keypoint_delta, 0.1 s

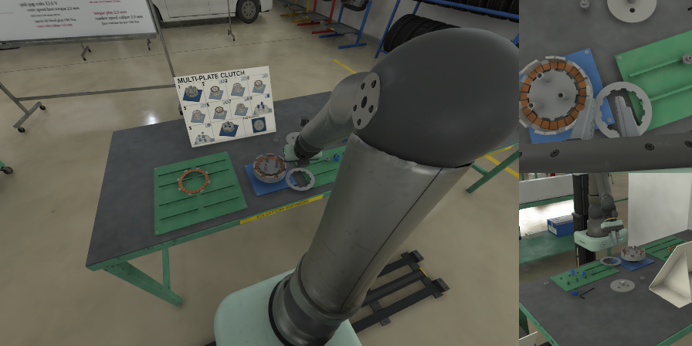R 133 522 517, -3 87 48, 100 -1 9, 25. Base. Camera 627, 0 75 66, 100 0 0

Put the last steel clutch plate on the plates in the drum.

R511501481519501507519500494
